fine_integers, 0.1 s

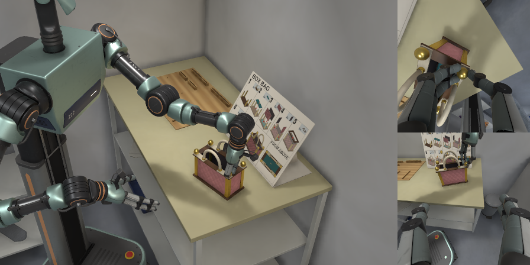R 412 -153 216, 50 71 -50, 82 -58 -1, 126, tips 0 -75 146, 12 74 147, -12 74 147. L 626 112 139, -14 7 -99, -1 -100 -6, 11, tips 0 15 145, 12 -13 145, -12 -14 146. Base. Camera 922 -1027 1251, -27 74 -62, 94 35 1
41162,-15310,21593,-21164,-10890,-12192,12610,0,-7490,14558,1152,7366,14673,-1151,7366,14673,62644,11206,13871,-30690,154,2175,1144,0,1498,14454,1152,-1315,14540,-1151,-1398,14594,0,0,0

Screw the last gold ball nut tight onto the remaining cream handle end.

41157,-15305,21603,-21166,-10897,-12201,12610,0,-7487,14560,1151,7360,14675,-1151,7360,14675,62527,11220,13870,-30072,7610,2378,0,0,94,13850,1151,-415,14240,-1152,-242,14192,-1,-9,1
